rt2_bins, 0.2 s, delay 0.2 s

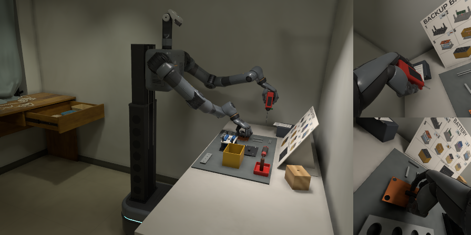R 560 131 17, 6 0 -100, 96 -27 6, 7, tips 18 29 107, 25 63 109, 6 44 75, -13 40 67. L 693 284 244, 2 2 -100, -99 -16 -2, 36, tips 13 -21 123, 26 -72 125, 6 -74 125, -14 -67 121. Base. Camera 654 -1564 613, -31 91 -28, 94 33 3

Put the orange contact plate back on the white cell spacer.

0 128 128 128 128 128 128 254 128 129 128 128 126 128 128 128 128 128 128 128 128 128 128 128 128 128 200 128 128 128 128 128 128 128 128 128 128 128 128 128 128 128
